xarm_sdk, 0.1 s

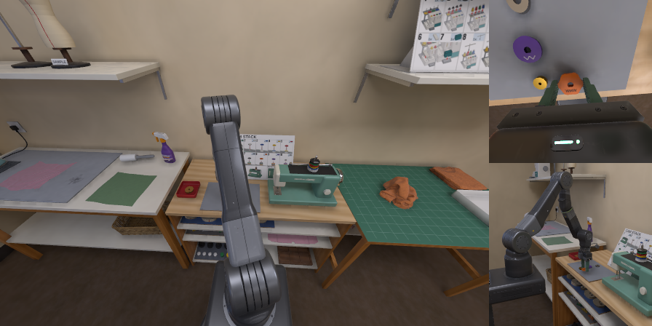R 503 84 40, 0 0 -100, 0 -100 0, 48. Base. Camera -81 7 777, 79 5 -62, 7 -100 0
arm.set_servo_cartesian([503.4, 84.1, 39.9, 179.8, 0.2, 0.2])
arm.set_gripper_position(373)
base.move(0.0, 0.0, 0.0)

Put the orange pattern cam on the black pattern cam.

arm.set_servo_cartesian([503.2, 84.5, 86.2, 179.8, 0.2, 0.2])
arm.set_gripper_position(296)
